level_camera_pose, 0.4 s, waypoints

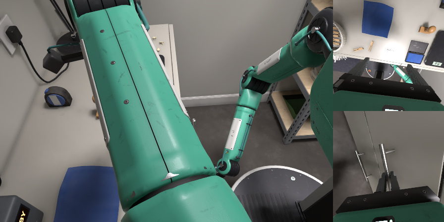R 54 1048 412, -70 71 -4, -71 -71 -3, 12. L -91 359 295, 0 100 0, -4 0 100, 110. Camera 1117, -4 78 63, 100 6 0
R513762353430571496429429497012 L477590324500600500496500600110

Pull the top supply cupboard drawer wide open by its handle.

R518762353430571496429429497000
